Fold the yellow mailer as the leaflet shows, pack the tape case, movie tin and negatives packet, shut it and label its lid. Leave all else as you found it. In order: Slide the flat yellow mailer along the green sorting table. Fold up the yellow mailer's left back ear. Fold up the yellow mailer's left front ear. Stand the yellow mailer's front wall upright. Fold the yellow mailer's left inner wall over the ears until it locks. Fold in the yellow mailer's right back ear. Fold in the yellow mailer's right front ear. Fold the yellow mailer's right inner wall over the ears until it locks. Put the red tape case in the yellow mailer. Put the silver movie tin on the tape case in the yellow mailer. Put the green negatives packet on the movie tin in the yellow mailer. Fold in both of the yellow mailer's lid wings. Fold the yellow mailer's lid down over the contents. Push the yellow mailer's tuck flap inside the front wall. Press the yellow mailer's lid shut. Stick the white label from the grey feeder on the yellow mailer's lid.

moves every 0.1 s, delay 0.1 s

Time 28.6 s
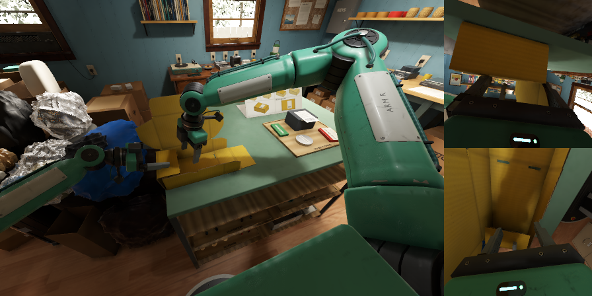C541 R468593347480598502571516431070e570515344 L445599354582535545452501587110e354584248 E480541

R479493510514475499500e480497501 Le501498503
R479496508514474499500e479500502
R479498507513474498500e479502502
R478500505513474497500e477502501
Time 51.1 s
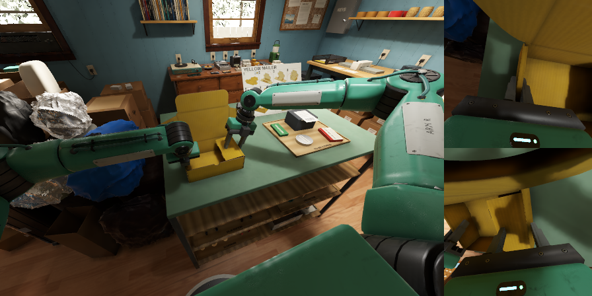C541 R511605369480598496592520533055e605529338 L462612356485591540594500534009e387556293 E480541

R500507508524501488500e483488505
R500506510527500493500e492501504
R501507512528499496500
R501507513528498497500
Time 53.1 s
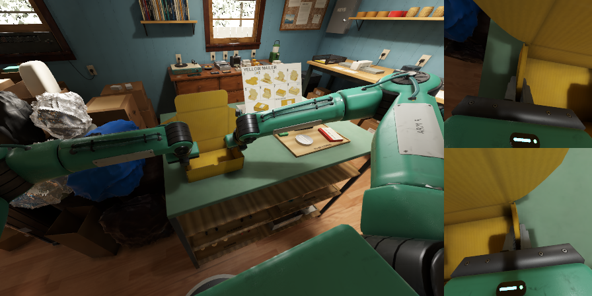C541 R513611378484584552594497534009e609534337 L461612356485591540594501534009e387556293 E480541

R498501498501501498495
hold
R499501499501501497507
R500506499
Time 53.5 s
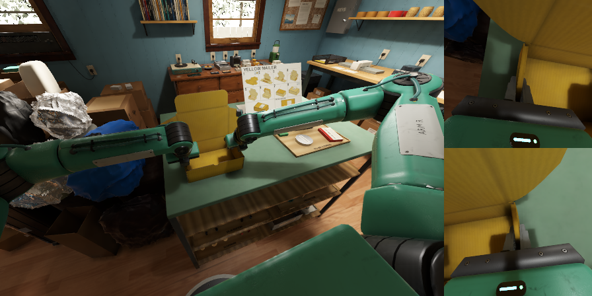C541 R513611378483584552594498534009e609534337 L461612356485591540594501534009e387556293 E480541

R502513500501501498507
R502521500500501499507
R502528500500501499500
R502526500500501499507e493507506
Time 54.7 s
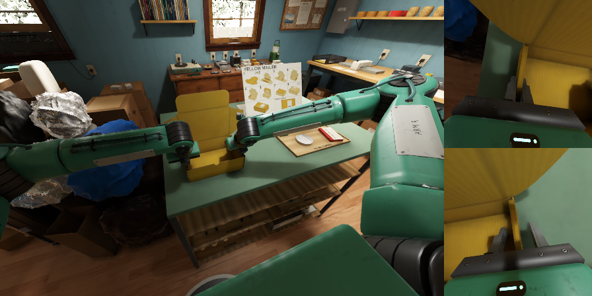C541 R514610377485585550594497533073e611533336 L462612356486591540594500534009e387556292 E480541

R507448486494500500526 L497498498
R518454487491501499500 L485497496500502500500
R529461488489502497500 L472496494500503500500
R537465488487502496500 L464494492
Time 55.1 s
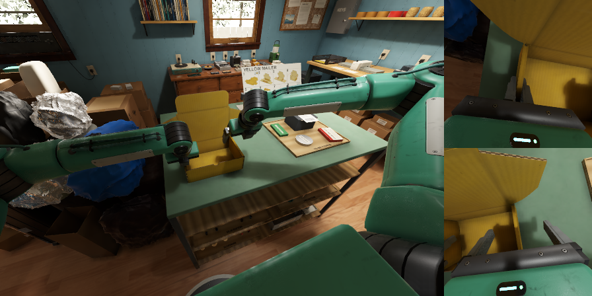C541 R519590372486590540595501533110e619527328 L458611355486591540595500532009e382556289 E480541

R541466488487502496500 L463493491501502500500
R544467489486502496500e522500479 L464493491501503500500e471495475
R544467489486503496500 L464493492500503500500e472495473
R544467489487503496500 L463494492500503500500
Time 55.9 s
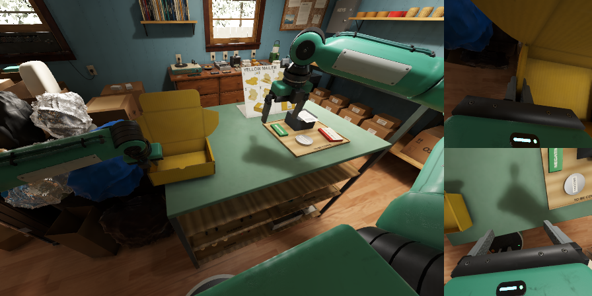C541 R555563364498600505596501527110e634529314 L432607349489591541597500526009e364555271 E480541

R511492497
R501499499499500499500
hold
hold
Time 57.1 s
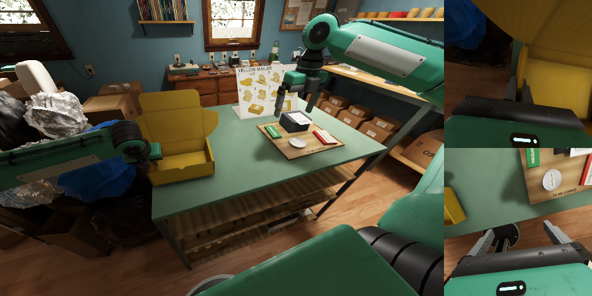C541 R559559363500600500597500526110e638529315 L432607349489591541597500526009e367555272 E480541

B495433509
B495433509
B495435509
B495441509
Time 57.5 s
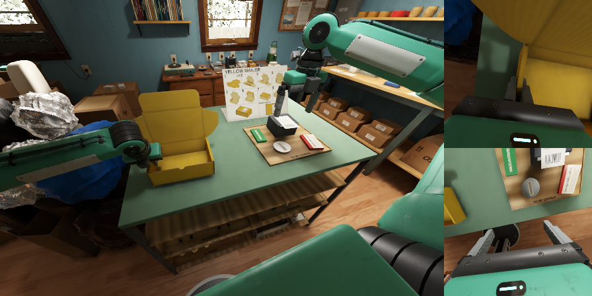C541 R559560363500600500597500526110e637529315 L432608349489591541597500526009e366555272 E480541

B496449507
B497459505
B498470504
B498482503
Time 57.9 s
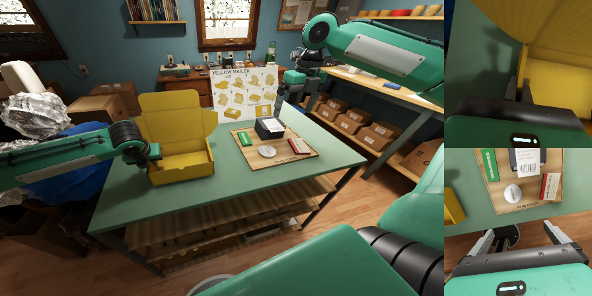C541 R559560363500600500597500526110e634529314 L431607349489591541597500526009e363555271 E480541

hold
hold
hold
hold
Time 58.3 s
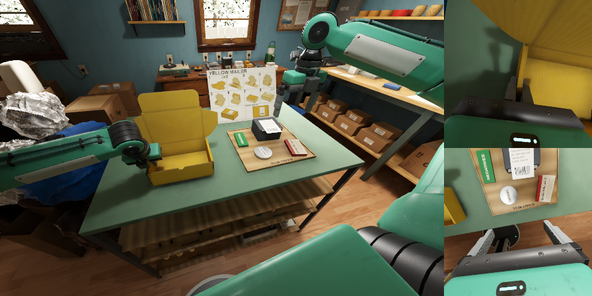C541 R559559363500600500597500526110e634529314 L432608349489591541597500526009e363555271 E480541

hold
hold
hold
hold
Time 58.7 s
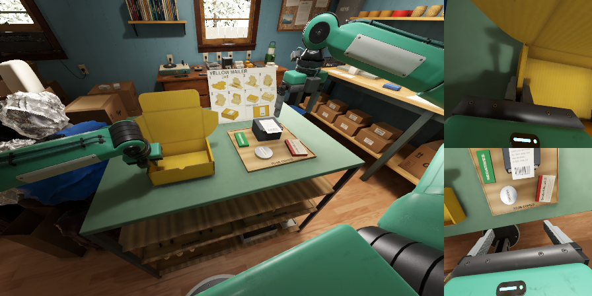C541 R559560363500600500597500526110e634529313 L432607349489591541597500526009e363555271 E480541

L498503498
L497507498
L497510498
L497509498
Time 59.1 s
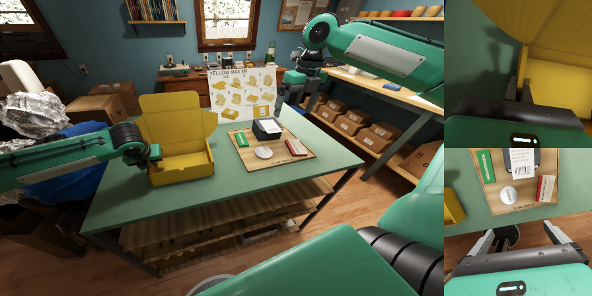C541 R559559363500600500597500526110e635529313 L431610349489591541597500526009e363556271 E480541

L498505498
hold
hold
R507507503500502500472 L499499498500500500526
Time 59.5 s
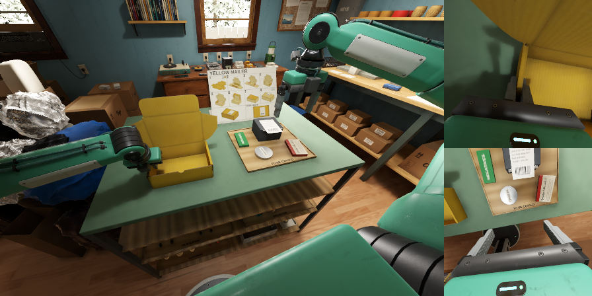C541 R559559363500600500597500526110e635529313 L431612349489591541597500526009e363557270 E480541

R514515507500503500500 L499496499
R517519509500504500500 L500477499
R517519509500504500500 L500457499500501500500
R517518508500504500500 L497450498500503500500e497475495
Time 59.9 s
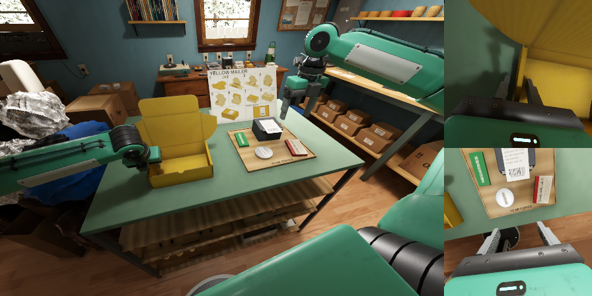C541 R565566367500600500598500521082e638534311 L431606349489591541597500526035e363553270 E480541

R517518508500504500500 L493455497498506499500e496477492
R517518509501504500500 L487460496496514498500
R516519509501504499500 L482464494494521498500
R516518508500504499500 L479468493493525498500
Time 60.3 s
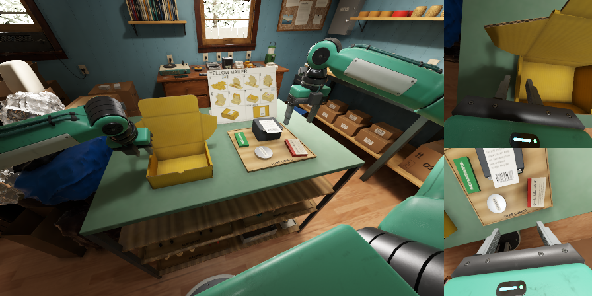C541 R572574371499600500599501516082e640539309 L427588348496592538599499511035e359545264 E480541

R516518508500504500500 L479471492492526498500
R517518509500504500500 L481474494492526498500
R517518509500504500500 L483476496493525499500
R516518509501503500500 L486479500495525499500
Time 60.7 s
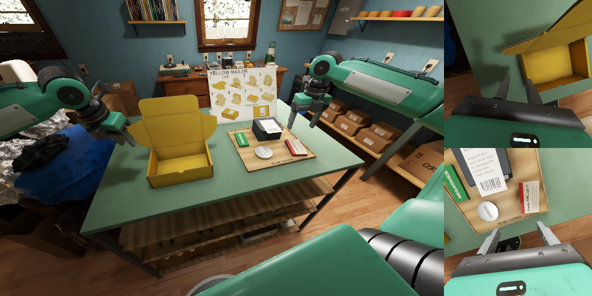C541 R579582376500600499599500510082e642543308 L419576345511596526597495475035e357544260 E480541

R516518508501504500500 L489480504496526499500e505495507
R514518507500504500500 L492482510499526499500e507495510
R511517505500503500500 L495484514501526500500
R508518504 L498487518502527500500
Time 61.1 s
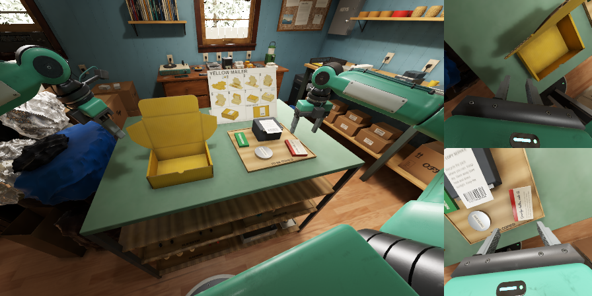C541 R585591379499600499600501505082e644546306 L415568348521596517581493442035e359542263 E480541

R506518502 L500488521502527500500
R503519501 L500488522503526499500
R501518500 L501489522503526499500
R499518499e499498501 L500490521503526499500
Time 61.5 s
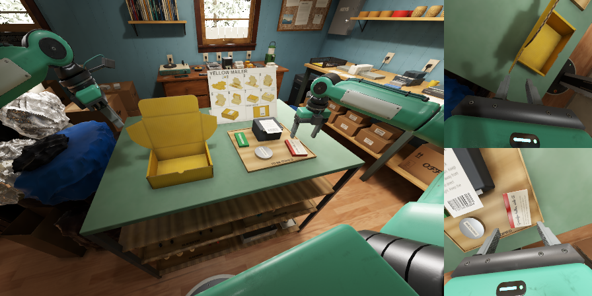C541 R588599381500600500600500504082e644548306 L415563357527596510553494415035e366542272 E480541

R499516498 L501491519502525500500
R499509498 L500493511502516500500
R500503498 L500496503501506500500
Le501497500
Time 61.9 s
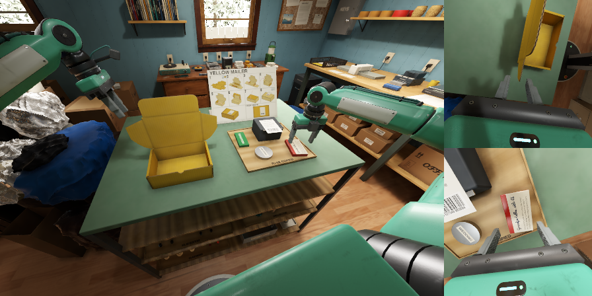C541 R588605380500600500600500504082e644548305 L415560364529595504527496404035e372541278 E480541

hold
hold
hold
hold
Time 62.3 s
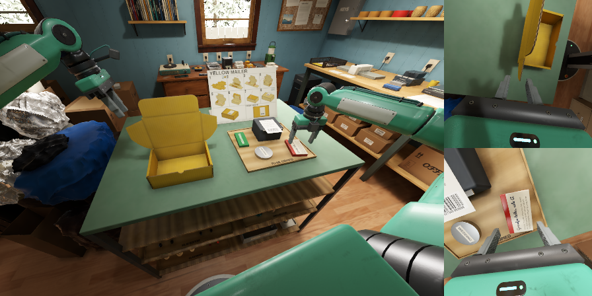C541 R588604380500600500600500504082e644548305 L415560364529595505527496404035e372540278 E480541

R500512496500501499500
R501525493500502499500
R502531494
R501527497
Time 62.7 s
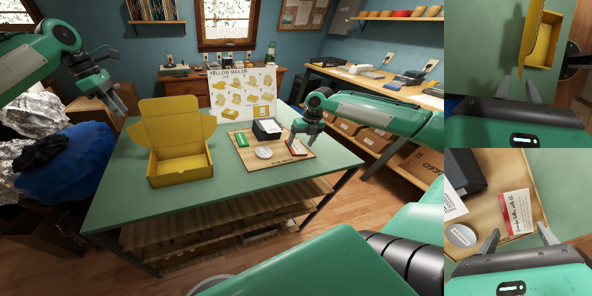C541 R588611379501600500600499502082e645550305 L415560364529595505527496404035e372540278 E480541

R500516498
hold
hold
hold
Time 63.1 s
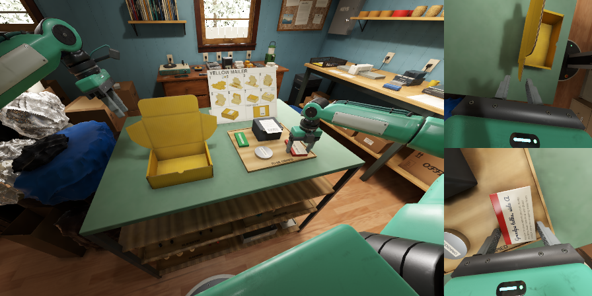C541 R588617379500600500600500502082e645551305 L415560364529595505527496404035e372540278 E480541

R499499499500500500483
hold
hold
R500498499
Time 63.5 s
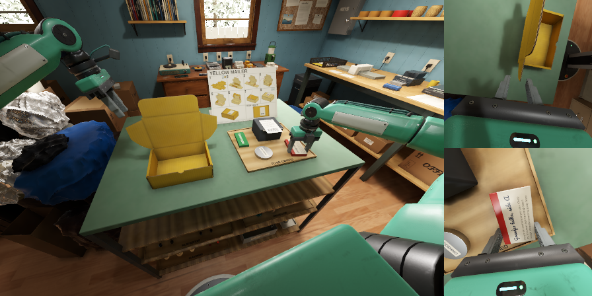C541 R588617379500600500600500502068e645551305 L415560364529595505527496404035e372540278 E480541

R500495499
R500480499
R499462498
R497447498
R492444497
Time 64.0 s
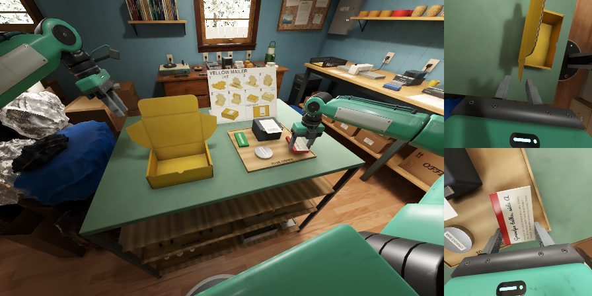C541 R588607379500600500600500502068e645550304 L415560364529596505527496404035e371540278 E480541

R475458492500498500500
R457476487500496500500
R442490483500495500500
R435496481500495500500
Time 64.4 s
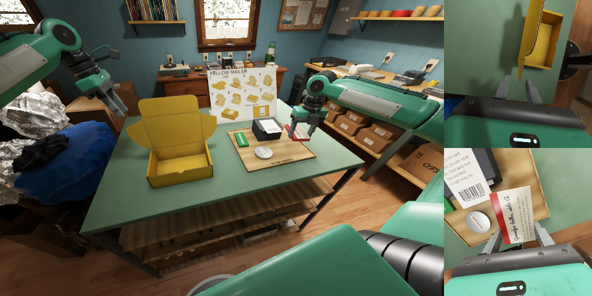C541 R576593375500600500600500506068e641544310 L415560364529596505527496404035e371540278 E480541

R432499481500495500500e473478531
R432500481500495501500e468475532
R432500480500495501500
R432500480500495501500
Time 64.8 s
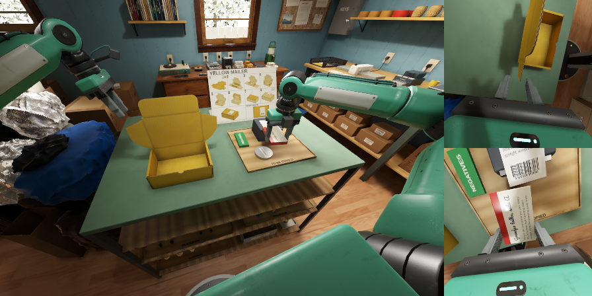C541 R548593367501600500599499513068e628535323 L415560364529596505527496404035e372540278 E480541

R432499481500495501500e454480534
R431500482501495501500e448479533
R431500483501496501500e443480531
R431500484500497501500
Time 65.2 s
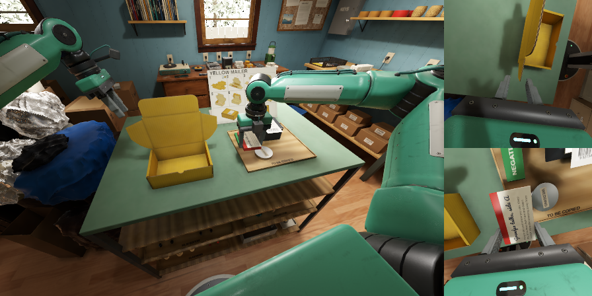C541 R521593359500600500598500520068e607526336 L415560364529596505527496404035e372540278 E480541

R431500486
R430500487500499501500e433491523
R430500488501498500500e431491518
R431500487e431495514
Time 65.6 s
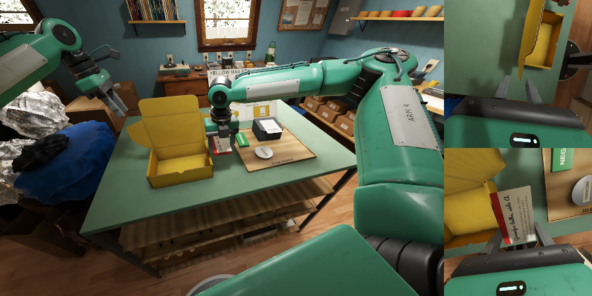C541 R492594353501600499597500523068e580522345 L415560364529595505527496404035e372540278 E480541

R432501487500499501500e432499510
R435503488500499501500e436502506
R449513491e448508504
R466527494501499501500e463516504
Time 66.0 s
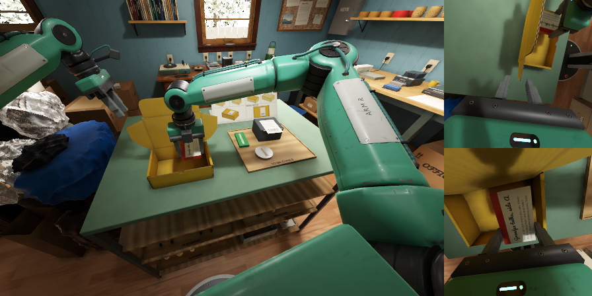C541 R465595347501600500597499525068e555522347 L415561364529595505527496404035e372540278 E480541

R484540498e479522506
R496547500e488525507
R501542501e492522506
R501531500
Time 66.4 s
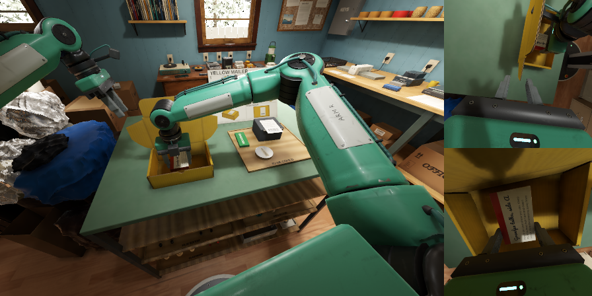C541 R459612346500600500597500525068e548531349 L415560364529595505527496404035e372540278 E480541

R501516500
hold
hold
hold
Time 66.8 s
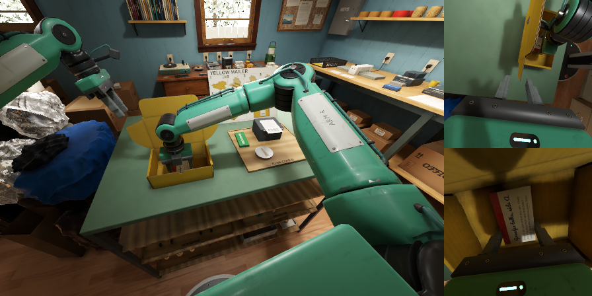C541 R459618346500600500597500525068e548533350 L415560364529595505527496404035e372540278 E480541

hold
hold
R501499500
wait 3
R501499499500500500513
hold
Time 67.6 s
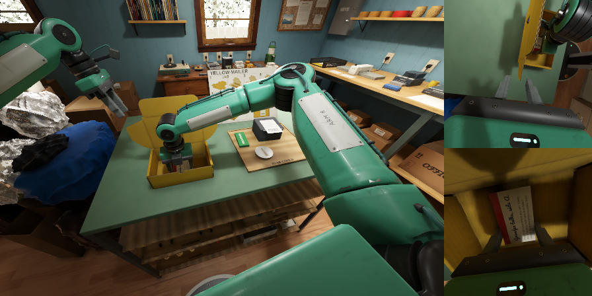C541 R459618347500600500597500525077e548533350 L415560364529595505527496404035e372540278 E480541

hold
R501499500
R501485500
R501461499
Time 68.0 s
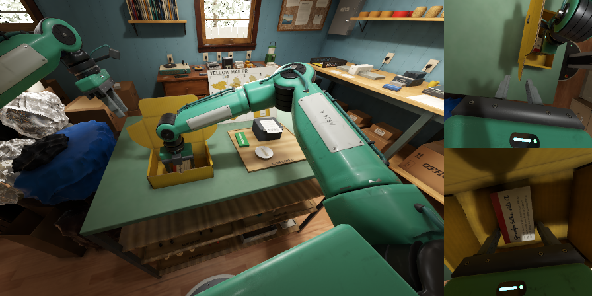C541 R459617347500600500597500525081e548532350 L415560364529595505527496404035e372540278 E480541

R503445499e508474493
R508443500e512473492
R521456505 L501499499
R539473510
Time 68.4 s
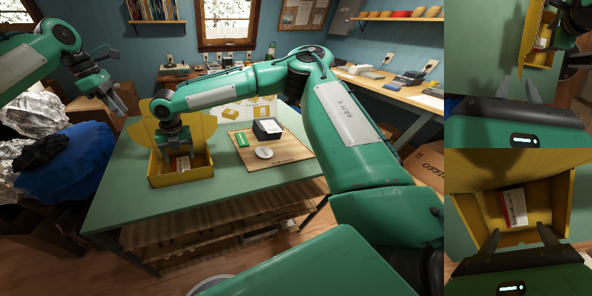C541 R463595348500600501597500525081e555522347 L415560364530595505527496404035e372540278 E480541

R555488515e553499498
R563495516e559502495
R565497516e560505492
R565497516e559508489
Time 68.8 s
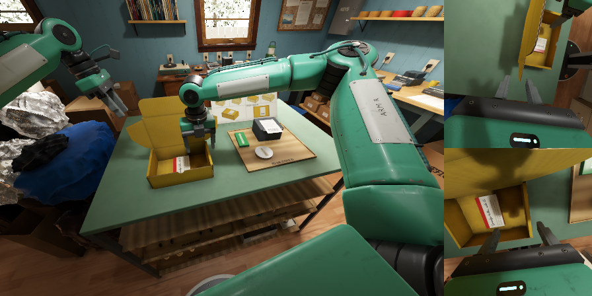C541 R487592355500600500597500525081e579522345 L415560364529595505527496404035e372540278 E480541

R564497517e557510486
R564497517e555511483
R564497517e552512480
R564498518500499499500e548514479
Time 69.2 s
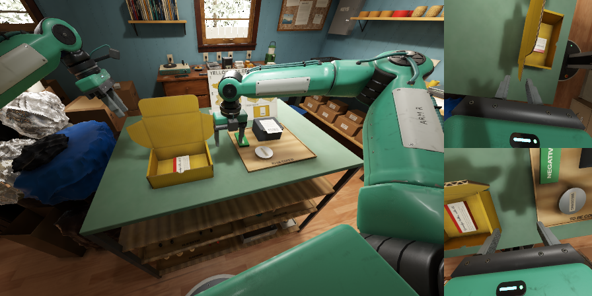C541 R513591363500600500597500525081e604526338 L415560364529595505527496404035e372540278 E480541

R563499519e544516478
R562500521e541516477
R557503520e533515479
R549509517
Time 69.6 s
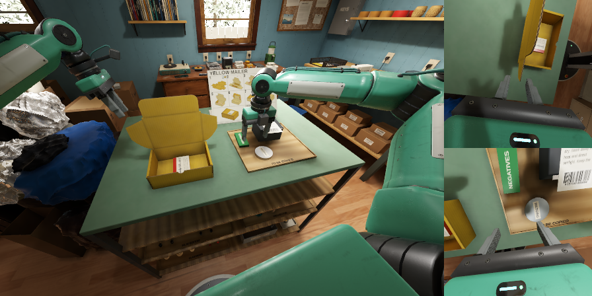C541 R539592372500600500597500526081e622533328 L415560364529595505527496404035e372540278 E480541

R534520512
R517532505
R505531501
R500517499
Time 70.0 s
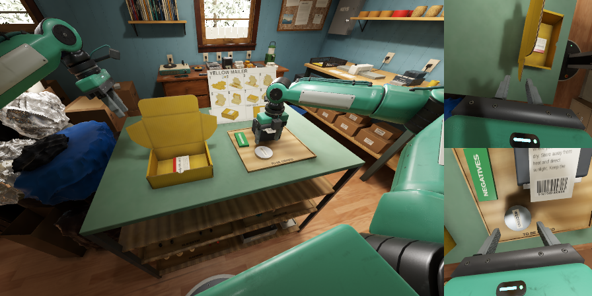C541 R548603376500600500597500526081e627539325 L415560364529595505527496404035e372540278 E480541

hold
hold
hold
hold
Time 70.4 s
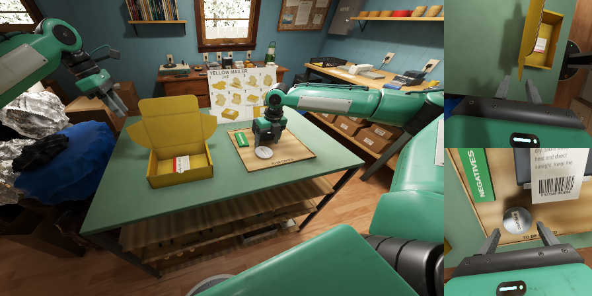C541 R548604376500600500597500526081e627539325 L415560364529595505527496404035e372540278 E480541

hold
R498499499
hold
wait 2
R498512498500500500514
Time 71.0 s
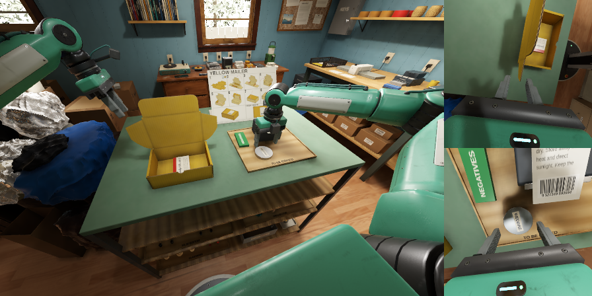C541 R548604376500600500597500526081e627539325 L415560364529595505527496404035e372540278 E480541

R497525498e495504506
R498531498e495505506
R499527499
R500516498
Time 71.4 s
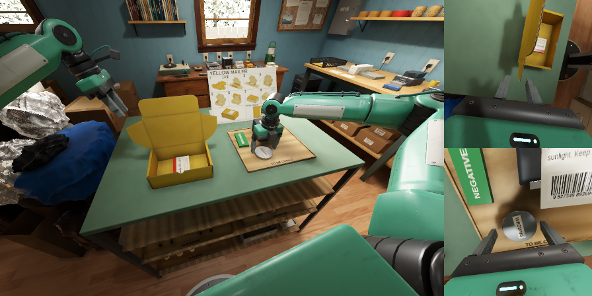C541 R547615375500600500597500526095e625542327 L415561364529595505527496404035e372540278 E480541

R500505499
hold
hold
R499498499500500500483
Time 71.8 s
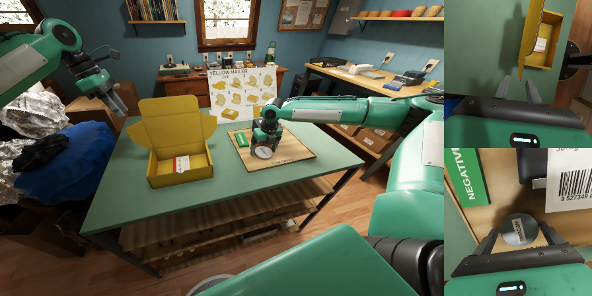C541 R547617375500600500597500526095e625542327 L415560364529595505527496404035e372540278 E480541

hold
hold
hold
R500496498
R500481498500500500497
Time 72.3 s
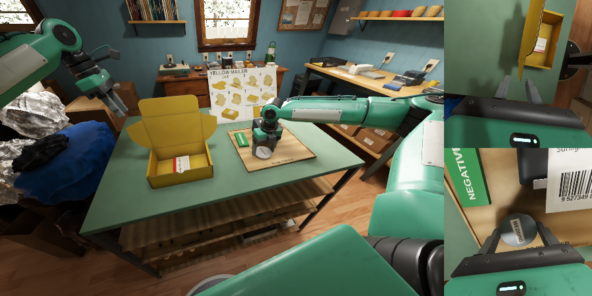C541 R547617375500600500597500526081e625542327 L415560364529595505527496404035e372540278 E480541

R499463499
R498448499e499484497
R494445496e496482499
R478457490e486481507
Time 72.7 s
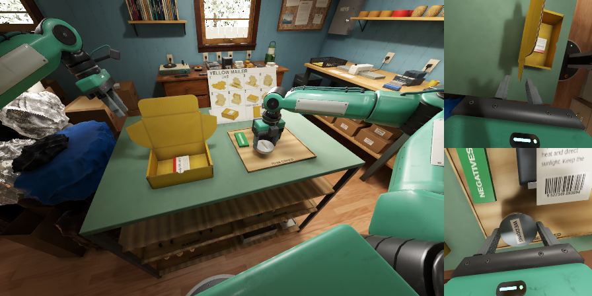C541 R547601375500600500597500526081e626537325 L415560364529595505527496404035e372540278 E480541

R460475485e476482516
R445490481e464482524
R438498479e457484527
R435501478e452485527
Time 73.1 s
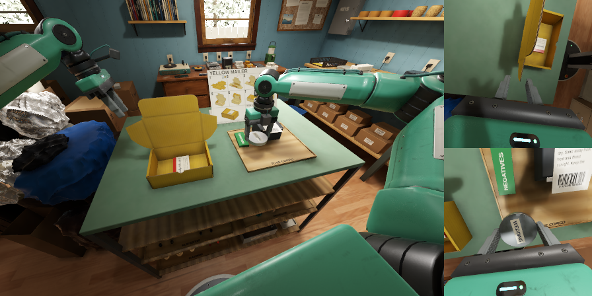C541 R529592369500600500597500526081e613529333 L415560364529595505527496404035e372540278 E480541

R435500480e447487526
R434500484e443489525
R433500486e439490522
R433501486e437493519
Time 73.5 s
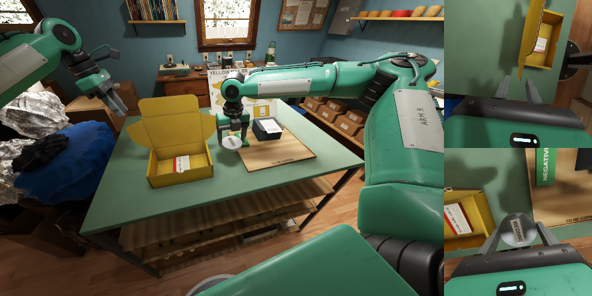C541 R502593361501600500597499526081e590524343 L415560364529595505527496404035e372540278 E480541

R433500486e436496515
R433500487e435498511
R435501487e436500507
R444507489e444504504
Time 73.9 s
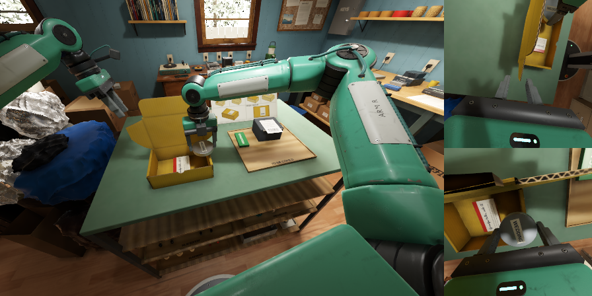C541 R474593355501600500597499526081e563522347 L415560364529595505527496404035e372540278 E480541

R456516491
R474530495
R490541498
R500540501e493521506
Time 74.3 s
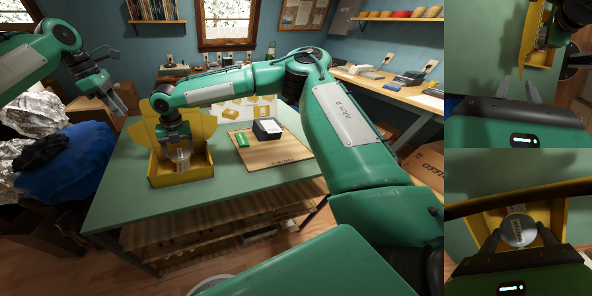C541 R459603352501600500597499526081e550528349 L415560364529595505527496404035e372540278 E480541

R502530500
R502515499
R501505499
hold
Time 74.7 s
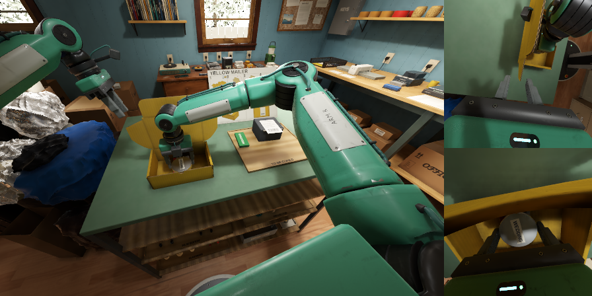C541 R459614352500600500597500526081e548532350 L415561364529595505527496404035e372540278 E480541

hold
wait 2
R502498499
hold
R502499499
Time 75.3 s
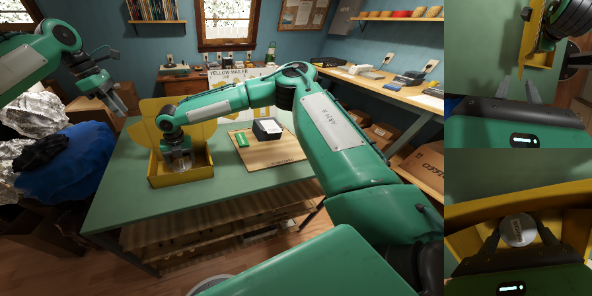C541 R459614352500600500597500526081e549532350 L415561364529595505527496404035e372540278 E480541

hold
hold
hold
R501499500500500500513
hold
